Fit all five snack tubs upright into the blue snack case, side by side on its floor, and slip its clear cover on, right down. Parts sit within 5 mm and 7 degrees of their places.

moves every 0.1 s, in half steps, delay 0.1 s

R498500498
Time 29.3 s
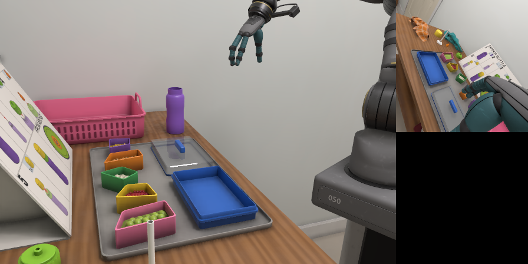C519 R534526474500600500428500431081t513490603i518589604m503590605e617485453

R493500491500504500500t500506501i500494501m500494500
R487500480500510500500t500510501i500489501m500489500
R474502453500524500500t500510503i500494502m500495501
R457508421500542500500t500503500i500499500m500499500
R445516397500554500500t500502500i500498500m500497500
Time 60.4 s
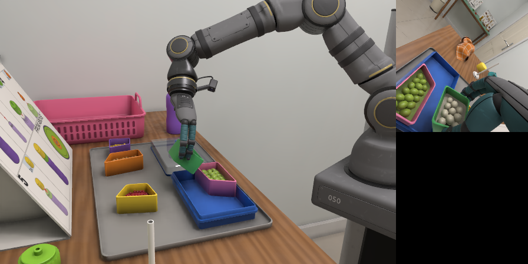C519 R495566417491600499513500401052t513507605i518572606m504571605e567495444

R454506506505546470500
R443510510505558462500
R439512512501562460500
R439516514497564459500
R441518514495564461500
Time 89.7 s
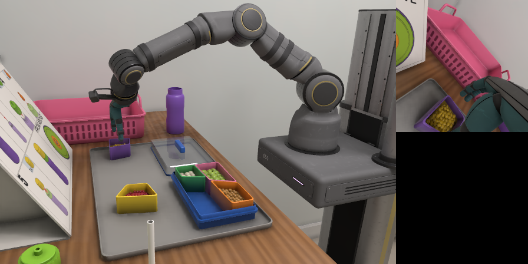C519 R448575463500600500461500592069t513499604i518580605m504580605e529504470

R500534500
R500526500
R500516500t500503500i500497500m500498500
R500508500t500505500i500495500m500495500
Rt500505500
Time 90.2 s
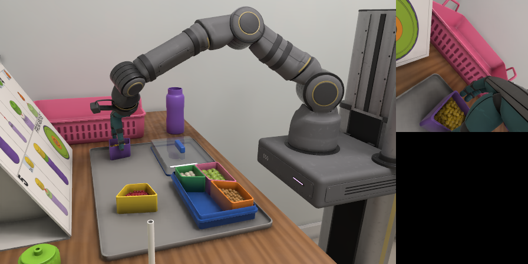C519 R448580463499600501461499592064t513501604i518578605m504578605e528506469

Rt500505500i500495500m500495500
Rt500505500i500495500m500495500
Rt500505500i500495500m500495500
Rt500501500i500501500m500495500
Ri500501500m500495500
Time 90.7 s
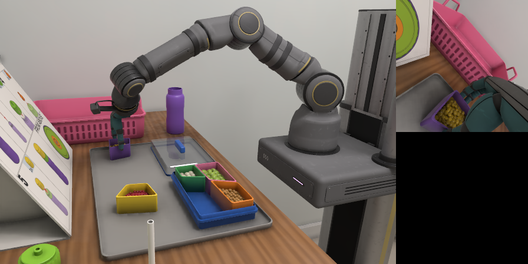C519 R448581463499600501461499592055t513505604i518573605m504571606e528506469

Rt500503500i500498500m500499500
Rt500508500i500495500m500499499
Rt500513500i500492500m500498499
Rm500497499
Rt501512500i500492500m500495500
R500492502
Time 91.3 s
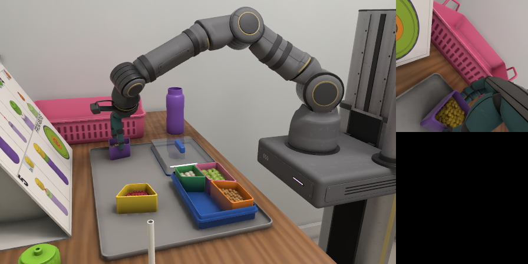C519 R448581463499600501461499592053t512507605i518573605m504571605e528506469

R500482502
R500464500t501512499m500496499
R500450500
R502442500
R502442500
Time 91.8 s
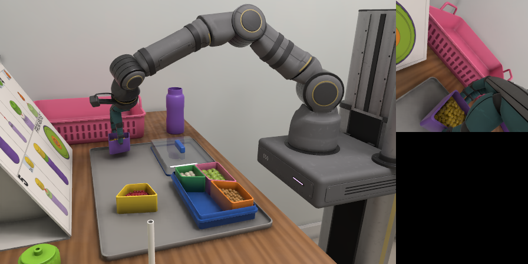C519 R448575463499600500461499592052t513506605i518573605m504570605e529504469

R507454495500492500500e515480509
R513468486500480498500
R526482468500460498500
R537488454500440500500
R547492441500428500500
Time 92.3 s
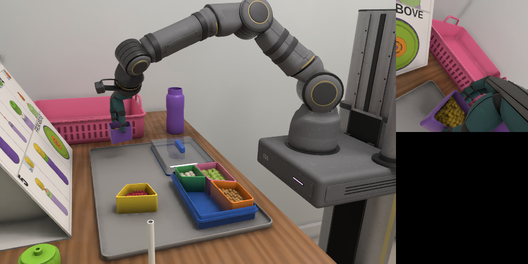C519 R450568460500600501449499586052t513507604i518573605m504570605e533499471

R551494438500422500500
R554496436500420498500
R554496436500418498500
R553496438500418498500
R551496438500418500500e554470516
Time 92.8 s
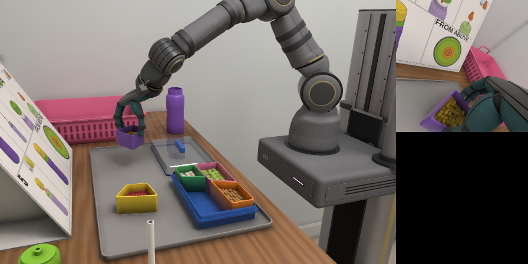C519 R461567447500600501412499547052t513507604i518573605m504570605e546488473

R552498436498420500500
R552498436498420500500
R552498436498420498500
R551498438500418500500
R549500438500418500500
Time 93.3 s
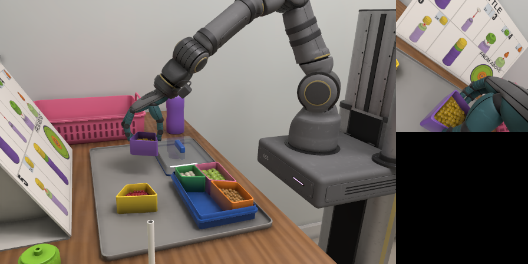C519 R471566434500600501400500492052t513507604i518573605m504570605e556483475

R549500438500418500500e493510554
R550500436498418498500
R550498436498418498500
R550496436498418498500
R550496436498420500500
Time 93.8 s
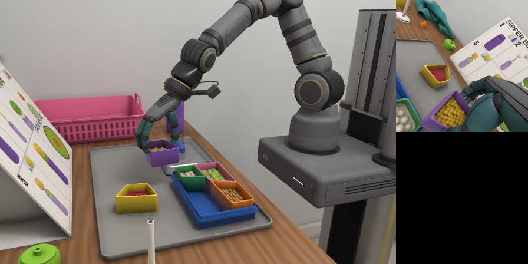C519 R482567421499600501421500439052t513507604i518573605m504570605e555485485

R549498438498420500500
R549498438498418500500
R550500436498418498500
R550500436498418498500
R550502436500418498500
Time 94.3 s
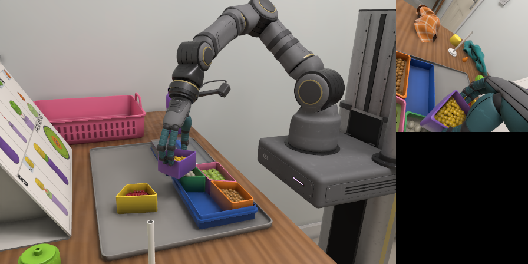C519 R492567408499600501466500406052t513507604i518573605m504570605e541499497

R552502436500418500500
R552504436500418500500e432576462
R551504438500420500500e438570449
R549504442500424498500e446564440
R544504447500432498500
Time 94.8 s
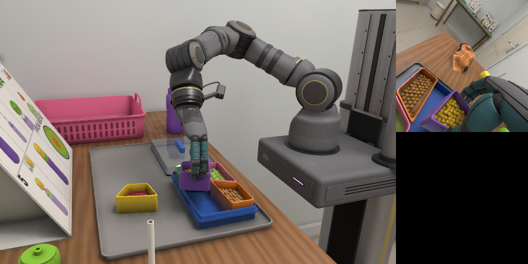C519 R503567395499600500522501402052t513507604i518573605m504570605e527514493

R534506457498446498500
R523506472498464500500
R513506486500480500500
hold
R502500498
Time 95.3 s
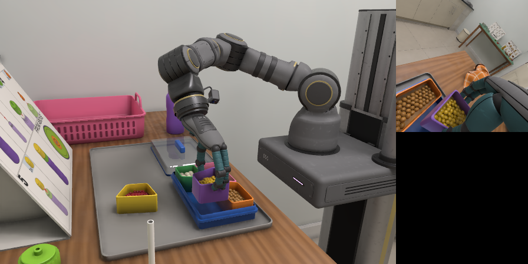C519 R508569388500600500551500414052t513507604i518573605m504570605e521522483

hold
hold
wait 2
R498500500498500498500
R498504500499500496500
R498508500
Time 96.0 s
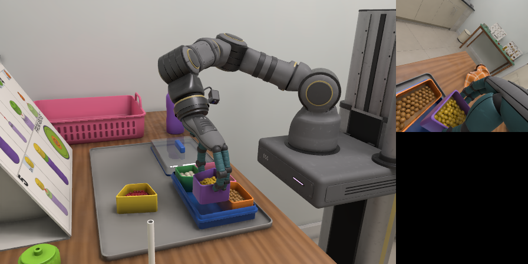C519 R509569388500600500551500414052t513507604i518573605m504570605e521522482

R498512500
R502514502
R504514503
R505514505
R503512505
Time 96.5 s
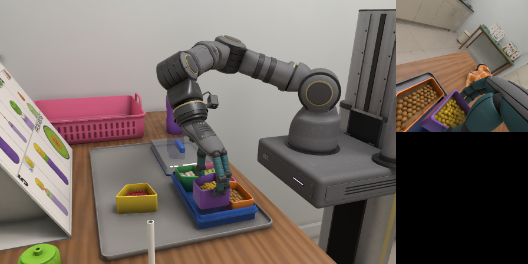C519 R509571388501600500551499414052t513507604i518573605m504570605e520523482

R502514502
R500514502
R500514500
R500514500
R500514498
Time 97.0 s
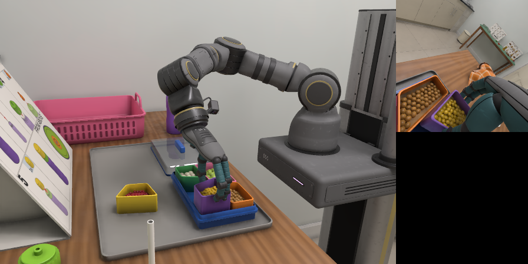C519 R509574388502600500551499414052t513507604i518573605m504570605e520524483

R500514498
R500514498
R500514500
R500514500
R500514500
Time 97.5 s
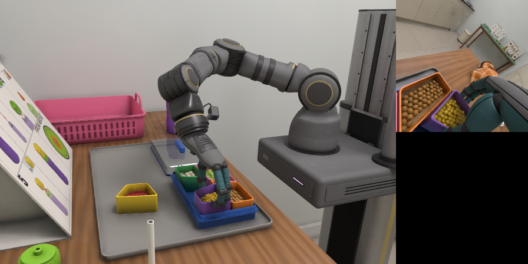C519 R509577388501600500551499414052t513507604i518573605m504570605e520525482

R500512500t500512499i499492500m500496500
R500508500
hold
hold
hold
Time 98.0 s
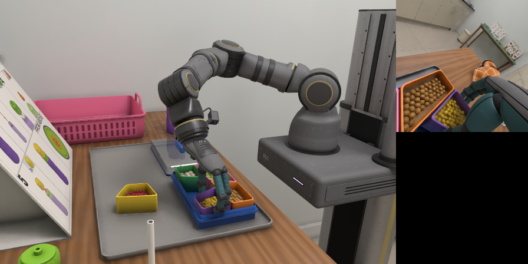C519 R509579388501600500551499414052t512506604i517572605m504571606e519526482

Rt500509500i500494500m500497500
R500500500t500504500i500498500m500499500
Rt500499500i500501500m500501500
Rt500499500
Rt500498500i500502500m500502500
Rt500498500i500503500m500503500
Rt500496500i500505500m500506500
Ri500503500
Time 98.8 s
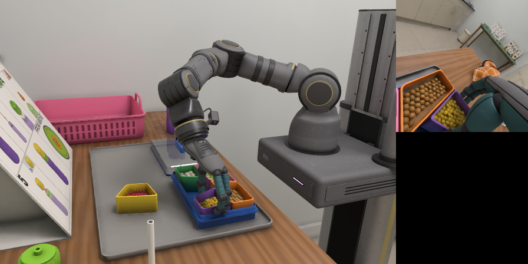C519 R509580388501600500551499414058t512503604i517576605m504573606e519526482

Rt500498500
hold
R500498502t500498500i500501500m500502500
R500494502
R500486502
R500474500i500501500
R498464500t500503500i500499500m500498500
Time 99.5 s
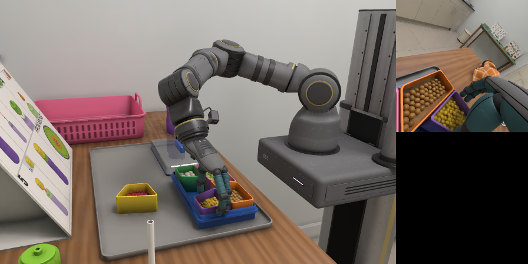C519 R509579388501600500551499414067t512499604i517579606m503579606e520526482

R487462502500504500500t500509500i500493500m500493500
R471466503500508500500t500513500i500489500m500489500
R438472507500520500500t500512500i500489500m500488500e500498498
R407478508500530500500t500511500i500489500m500488500e497506493
R383484510500538502500t500511500i500489500m500487500
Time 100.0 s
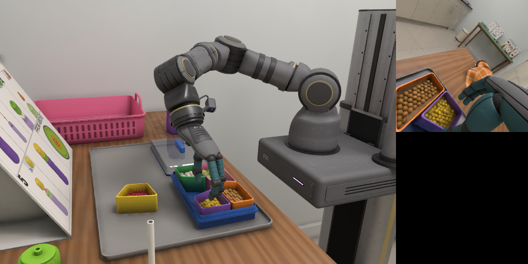C519 R505572388501600500548499412047t512510604i517569606m503569606e520523482

R372488512500540502500t500510500i500488500m500487500
R376494511500538502500t500510500i500494500m500494499
R386498511500536502500t500503500i500494500m500495499
R411504509500528502500t500504500
R436508507500522502500t500501500
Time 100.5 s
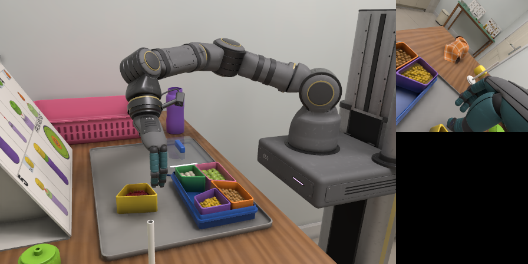C519 R482570390501600499524499403020t512523605i517556606m504555605e519525478

R465508504t501506498i500495498m500497499
Rt500501500i500499500m500501500
Rt500501500m500500501
Rm500501501
hold
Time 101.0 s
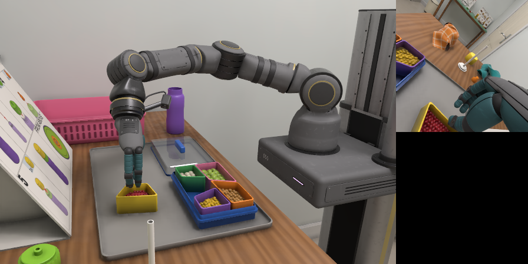C519 R473571391500600499514499401015t513525604i517553606m503553606e519526475

hold
R500508500
R500518500
R500532500
R500538500
R498538500
R498534500
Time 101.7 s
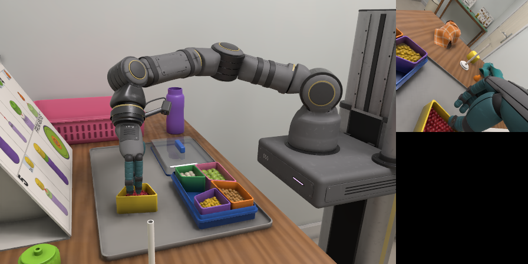C519 R473576391500600499514499401015t513525604i517553606m503553606e518527475

R500524500
R500516500t500503500i500496500m500497500
Rt500505500i500494500m500494500
R500504502i500493500
Rt500505500i500493499m500494499
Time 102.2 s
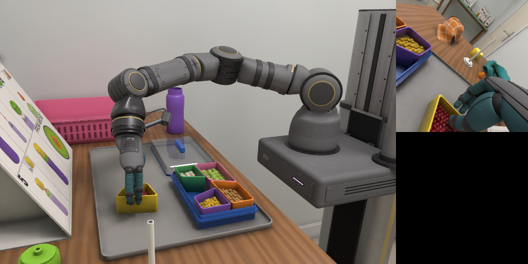C519 R473581391500600499514499401011t513527604i517550606m504551606e518530475

Rt500504500i500493499m500494499
Rt500504500m500495500
R500498500t500501500i500499500m500501500
R500490500t500505498i500497498m500500499
R500480500t501510496i500495497m500499498
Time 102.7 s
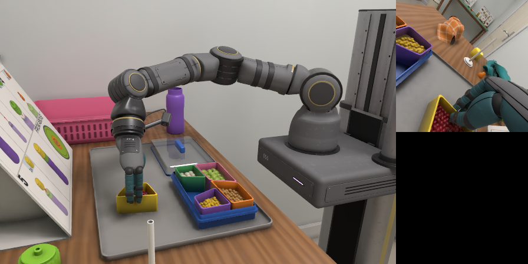C519 R473581391500600499514499401001t513531605i518544606m503544606e518530476

R500464500i500494497
R500450502m500497499e504486501
R500440502i499494498
R502440502
R504452503500506502500
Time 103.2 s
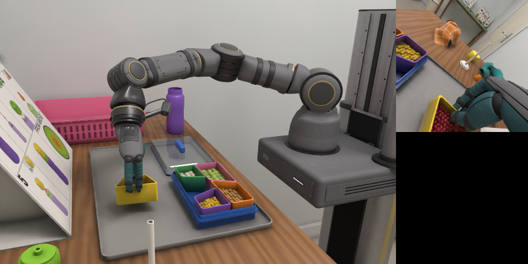C519 R473574391500600499514499401000t513533604i518544605m503545605e518527475

R510466504500516502500
R519478507500534500500
R528486513500548500500
R534490514498558500500
R538494517498564500500
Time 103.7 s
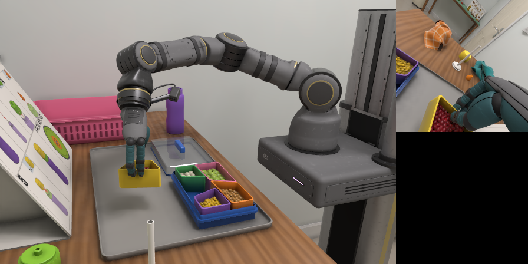C519 R476567391499600499499499400000t513532604i517543605m503545605e521520480

R538496517498566498500
R540498517498566498500e568404506
R540500517500564498500e577402487
R540500517500564500500e585402466
R538500517500566500500
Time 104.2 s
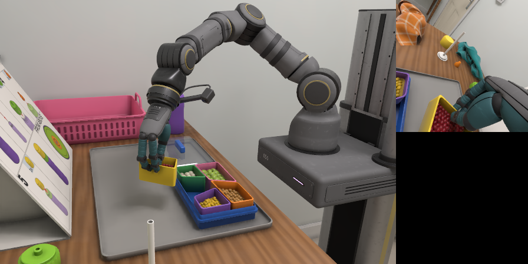C519 R483566395499600499456499410000t513532604i517543605m503545605e533502485

R538502515500566500500
R538502515500566498500
R536500514500566500500
R534500516500562500500
R530500513498556502500
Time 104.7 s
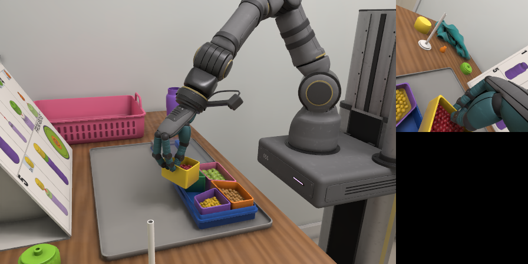C519 R491567398499600500421499439000t513532604i517543605m503545605e552485472

R522504512498544500500
R515506507500532500500
R507506505500518500500
hold
hold
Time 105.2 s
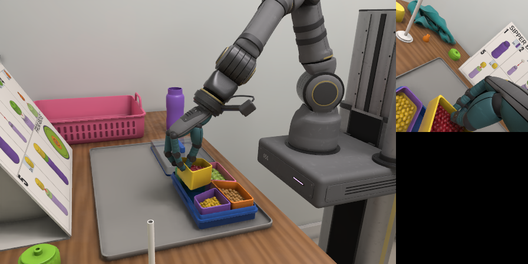C519 R496568400499600499407499464000t513532604i517543605m503545605e561481466

hold
hold
R500500500500500498500
R498504500503504492500
R496510499508508487500
R496514499508508487500
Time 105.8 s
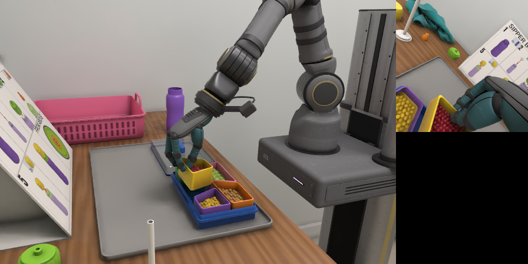C519 R496568400500600500406499466000t513532604i517543605m503545605e561482466

R498514500
R500514502
R504512503
R506512503
R508510503
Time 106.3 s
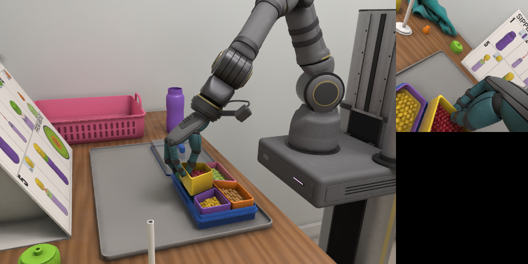C519 R496571400505600503405506469000t513532604i517543605m503545605e556483465

R506510503
R504512503
R502514500
R500514500
R500514500
